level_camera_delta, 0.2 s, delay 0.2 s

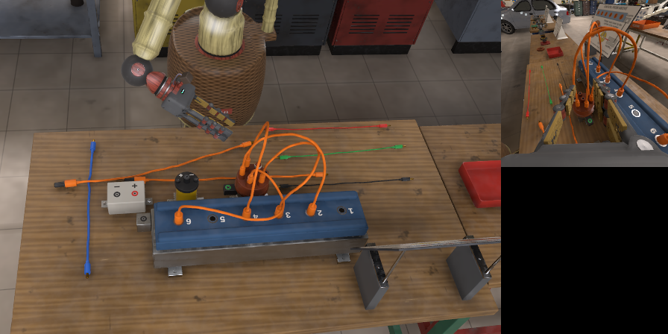R 55 1131 1029, 87 44 -23, -24 -2 -97, 38. Base. Camera 2262, 9 78 62, 99 -11 0

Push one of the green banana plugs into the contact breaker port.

R578501594502487537500 B500500500
